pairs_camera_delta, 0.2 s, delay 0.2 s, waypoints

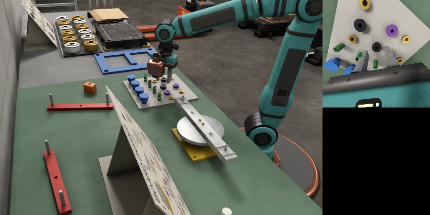R 10 -130 1278, -4 84 54, 92 25 -31, 43. Base. Camera 632, 4 -84 -54

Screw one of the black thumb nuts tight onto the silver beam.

position x=+0 y=+8 z=+4 rotation rx=+0.2 ry=-0.1 rz=+0.1 | base forward=-1 left=-1 turn_left=+0.0
